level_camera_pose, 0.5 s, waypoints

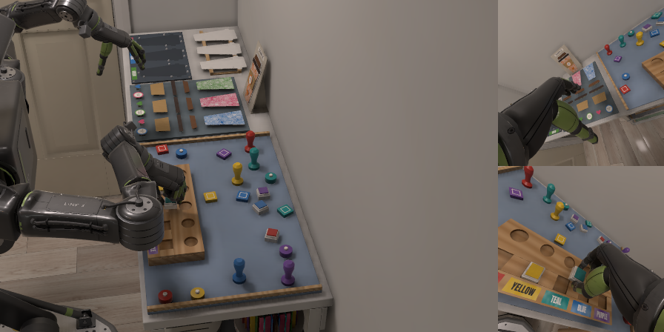R -181 1169 1330, 2 100 0, 100 -2 8, 16, tips 15 25 124, 15 66 125, 7 45 63, -10 43 56, -22 41 51. L -343 1016 1706, 1 100 0, -95 1 -30, 96, tips 15 12 123, 21 -106 124, 4 -106 125, -13 -107 122, -28 -104 102. Base. Camera 2046, 1 62 78, 100 -1 0
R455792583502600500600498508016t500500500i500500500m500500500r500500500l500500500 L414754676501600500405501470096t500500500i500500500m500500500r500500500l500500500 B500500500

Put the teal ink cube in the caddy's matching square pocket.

R448795586501600500598499518001t501516496i502485496
